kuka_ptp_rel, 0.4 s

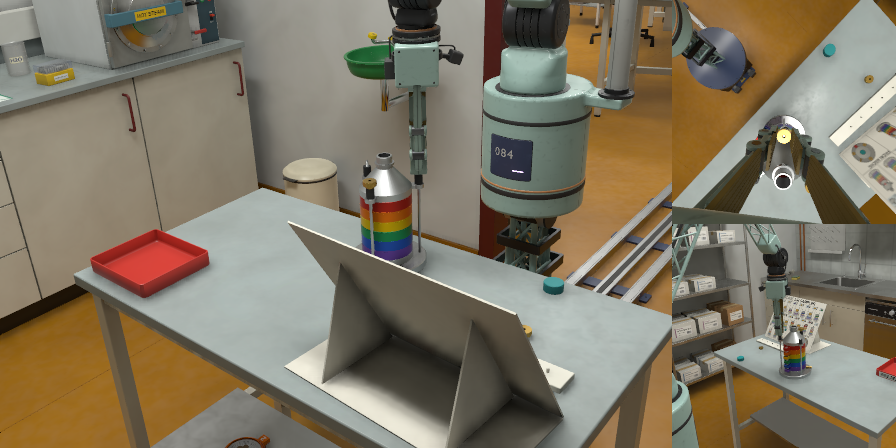R joints -8 30 115 0 36 -117, 690 94 232, 0 0 -100, 81 58 0, 26. Torso joints 156. Base. Camera 1793 890 756, -66 -62 -44, -66 75 -6

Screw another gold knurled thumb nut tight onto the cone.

PTP_REL {A1 0.07, A2 0.00, A3 0.02, A4 0.23, A5 -0.05, A6 34.49}
GRIP(16.3)
